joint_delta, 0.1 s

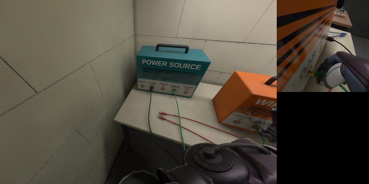R joints 48 122 -116 85 62 -23 152, 7 -718 864, 40 -25 -88, -77 -62 -17, 9, tips 10 28 105, 20 49 106, 4 50 105, -9 36 47, -18 35 43. Torso joints 633. Base. Head -28 43. Camera 121 -42 1360, 65 -34 -68, -46 -89 0

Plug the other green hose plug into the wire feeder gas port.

R497495503494507502495491t514550458i494470482m499473481r500500501l500500501 B500500500
